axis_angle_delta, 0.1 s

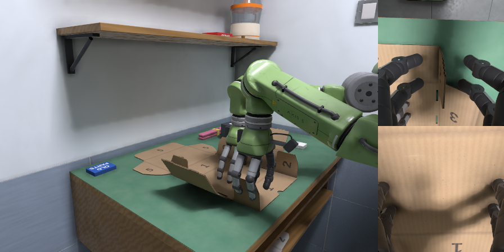R 537 -22 15, 0 0 -100, 0 100 0, 126, tips 18 -74 147, 18 74 147, -18 74 147, -18 -74 147. L 403 131 62, 0 0 -100, -1 100 0, 51, tips 19 36 146, 18 -31 146, -18 -32 146, -18 32 146. Base. Camera 135 671 366, 64 -72 -26, -75 -67 1

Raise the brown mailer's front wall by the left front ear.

right position: -0.4 -0.3 -1.5; rotation: 0.00 0.98 0.22 0.4; gripper: 11.7; thumb: 0.0 0.8 0.2; index: 0.0 -0.8 0.2; middle: 0.0 -0.3 0.1; ring: 0.0 0.6 0.2
left position: 0.2 0.0 -0.9; rotation: -0.92 -0.36 -0.14 0.1; gripper: 5.5; thumb: 0.0 0.0 0.0; index: 0.0 -0.4 0.0; middle: 0.0 -0.4 0.0; ring: 0.0 0.3 0.0
base: 0.0 0.0 0.0
